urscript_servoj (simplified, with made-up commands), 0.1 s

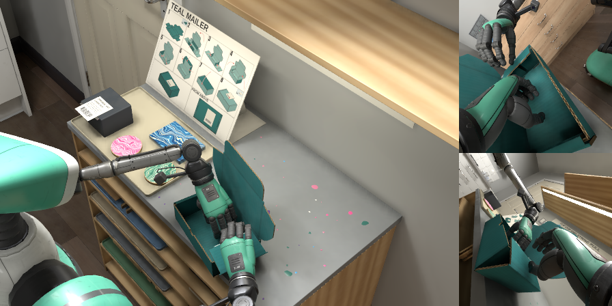R joints 5 29 -17 105 106 -31 -99, 497 -68 908, 65 49 -58, 14 67 73, 32, tips 14 29 122, 21 76 125, 4 76 125, -12 76 122, -28 78 109. L joints 49 19 -42 70 74 -81 -76, 521 51 838, 9 -3 -100, 21 98 -1, 38, tips 14 -20 125, 21 -73 125, 4 -72 125, -13 -73 121, -27 -75 109. Torso joints 285. Base. Camera -103 -717 2083, 47 53 -70, 75 -66 1
right: servoj([0.0787, 0.5018, -0.3009, 1.8392, 1.8472, -0.5458, -1.7268])
right: rq_move(170)
right: set_thumb([0.014, 0.029, 0.122])
right: set_index([0.021, 0.076, 0.125])
right: set_middle([0.004, 0.076, 0.125])
right: set_ring([-0.012, 0.076, 0.122])
right: set_little([-0.028, 0.078, 0.109])
left: servoj([0.8491, 0.3293, -0.7246, 1.2219, 1.2959, -1.4126, -1.3256])
left: rq_move(154)
left: set_thumb([0.014, -0.020, 0.125])
left: set_index([0.021, -0.073, 0.125])
left: set_middle([0.004, -0.072, 0.125])
left: set_ring([-0.013, -0.073, 0.121])
left: set_little([-0.027, -0.075, 0.109])
set_torso([0.285])
set_base([0.000, 0.000, 0.0000])

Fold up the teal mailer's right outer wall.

right: servoj([0.1129, 0.5145, -0.3375, 1.8168, 1.8040, -0.5296, -1.6854])
right: rq_move(104)
right: set_thumb([0.016, 0.003, 0.125])
left: servoj([0.8482, 0.3201, -0.7271, 1.1854, 1.2989, -1.4076, -1.3487])
left: rq_move(149)
left: set_thumb([0.017, -0.020, 0.125])
left: set_index([0.022, -0.076, 0.126])
left: set_ring([-0.013, -0.072, 0.121])
set_torso([0.284])
set_base([0.000, 0.000, 0.0007])
